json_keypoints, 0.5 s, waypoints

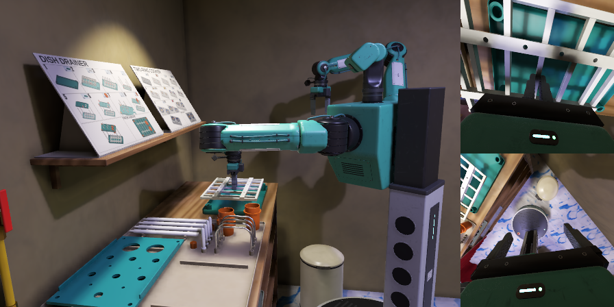R 399 -179 425, 0 0 -100, 0 -100 0, 110. L 582 246 97, 1 1 -100, 61 -79 0, 9. Base. Camera -530 1232 546, 74 -64 -19, -66 -75 -4
{"right": {"points": [399.3, -179.2, 544.6, 399.4, -114.4, 424.4, 399.5, -244.4, 424.7]}, "left": {"points": [581.0, 244.7, 216.9, 590.6, 234.0, 96.9, 572.8, 257.3, 97.0]}, "base": [0.0, 0.0, 0.000]}

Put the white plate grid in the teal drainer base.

{"right": {"points": [399.1, -179.6, 544.5, 399.2, -114.8, 424.4, 399.3, -244.8, 424.6]}, "left": {"points": [621.3, 190.8, 191.2, 628.4, 182.5, 71.3, 616.4, 198.5, 71.2]}, "base": [0.1, 0.0, 0.000]}
